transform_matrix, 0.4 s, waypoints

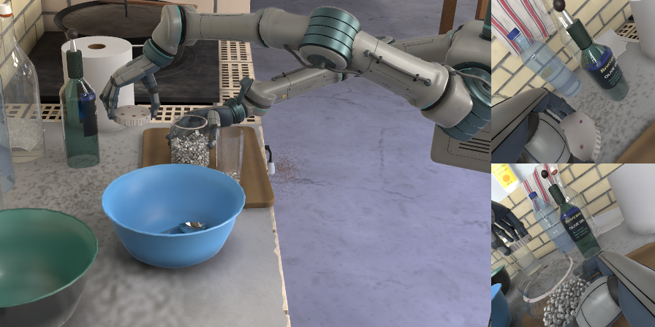R 664 150 76, -10 94 -34, 99 11 -1, 85, tips 15 -3 123, 21 99 120, 4 96 123, -12 96 120, -28 93 102. L 732 287 190, -1 1 -100, -93 -36 0, 71, tips 16 -3 123, 22 -89 123, 4 -91 123, -13 -86 120, -28 -84 106. Camera -33 1489 792, 34 -82 -46, -92 -40 3
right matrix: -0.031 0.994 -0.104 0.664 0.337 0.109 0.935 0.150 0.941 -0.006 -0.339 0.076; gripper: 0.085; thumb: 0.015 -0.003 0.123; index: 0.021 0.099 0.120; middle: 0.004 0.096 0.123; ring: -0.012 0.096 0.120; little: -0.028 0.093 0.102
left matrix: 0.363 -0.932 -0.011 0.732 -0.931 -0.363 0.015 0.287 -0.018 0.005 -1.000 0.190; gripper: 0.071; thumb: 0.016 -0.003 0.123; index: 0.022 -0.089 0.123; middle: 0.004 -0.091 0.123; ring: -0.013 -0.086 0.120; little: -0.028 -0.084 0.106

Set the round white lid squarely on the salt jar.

right matrix: -0.030 0.994 -0.104 0.665 0.339 0.108 0.934 0.151 0.940 -0.008 -0.341 0.076; gripper: 0.070; thumb: 0.018 0.052 0.112; index: 0.020 0.075 0.123; middle: 0.004 0.078 0.122; ring: -0.012 0.088 0.120
left matrix: 0.629 -0.777 -0.013 0.711 -0.777 -0.629 0.013 0.241 -0.019 0.002 -1.000 0.187; gripper: 0.056; thumb: 0.017 -0.055 0.107; index: 0.020 -0.056 0.120; middle: 0.005 -0.073 0.121; ring: -0.012 -0.078 0.120
